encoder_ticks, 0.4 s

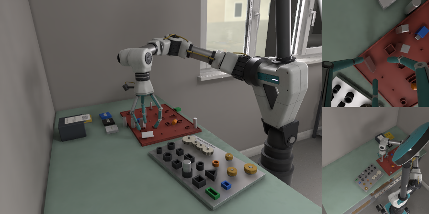R joints 126 38 -113 86 -70 85 17, 614 -150 903, 0 1 -100, -90 -43 0, 69, tips 0 -41 200, 35 21 200, -35 20 199. Torso joints 205. Base. Camera 806 703 1301, -28 -90 -34, -95 31 -5
3483,2480,764,3021,1253,3014,2243,69,0,-41,200,35,21,200,-35,20,199,205,0,0,2048

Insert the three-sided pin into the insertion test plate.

3465,2474,757,3021,1238,2995,2261,70,0,-41,200,36,21,200,-36,20,199,205,0,0,2048
